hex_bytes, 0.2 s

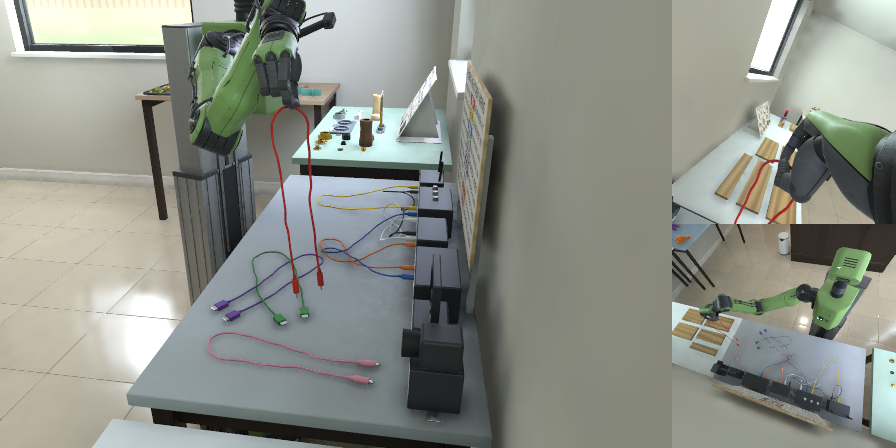R -70 173 818, 14 92 -36, -17 -34 -93, 0, tips 18 38 107, 19 50 109, 7 45 63, -10 43 55. Base. Camera 663, 0 41 91, 100 0 0

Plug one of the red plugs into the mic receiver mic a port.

800800800800800800FEF800800800800800800800800800800800800800800800
